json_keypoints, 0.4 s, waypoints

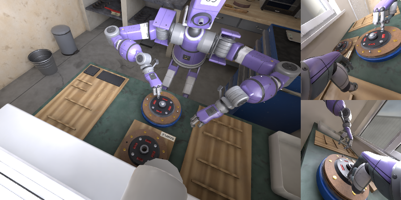R 440 -66 63, 26 29 -92, 59 71 39, 0, tips 21 44 80, 17 48 125, 6 44 74, -10 40 66. L 520 187 73, 0 0 -100, -69 72 0, 43, tips 14 -18 124, 23 -75 126, 6 -76 126, -10 -40 66. Base. Camera 960 51 730, -57 -17 -80, -39 92 7
{"right": {"points": [408.9, -101.5, 173.3, 434.0, -73.2, 59.0, 445.8, -59.1, 66.8], "thumb": [20.8, 44.2, 80.4], "index": [17.1, 48.4, 124.7], "middle": [6.0, 43.6, 74.3], "ring": [-10.2, 40.3, 66.4]}, "left": {"points": [519.4, 186.9, 193.3, 498.0, 210.0, 73.4, 541.5, 164.8, 73.3], "thumb": [14.4, -18.0, 124.3], "index": [23.3, -75.4, 125.6], "middle": [6.3, -75.9, 125.7], "ring": [-10.1, -40.3, 66.0]}, "base": [0.0, 0.0, 0.000]}

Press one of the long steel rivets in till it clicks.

{"right": {"points": [409.0, -96.8, 181.8, 431.5, -71.3, 66.3, 443.7, -57.2, 73.5], "thumb": [20.8, 44.3, 80.4], "index": [17.8, 47.2, 124.2], "middle": [5.9, 43.3, 74.0], "ring": [-9.9, 39.7, 67.0]}, "left": {"points": [521.7, 187.6, 192.4, 499.4, 210.4, 72.5, 543.5, 165.2, 72.3], "thumb": [14.5, -18.3, 124.3], "index": [23.3, -76.0, 125.6], "ring": [-10.1, -40.3, 65.1]}, "base": [-0.3, 0.3, 0.000]}
